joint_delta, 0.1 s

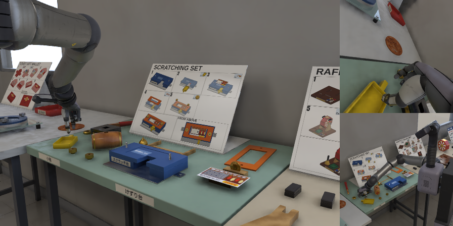R joints 91 2 56 66 -114 -37 67, 594 106 47, 0 0 -100, 94 34 0, 28, tips 12 11 104, 13 67 105, 5 37 62, -8 34 55. Torso joints 761. Base. Camera -269 -594 315, 92 34 -20, 34 -94 -2

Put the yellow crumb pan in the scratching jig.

R469481487464488521503499t500500500i500500500m500500500r500500499 B500500500
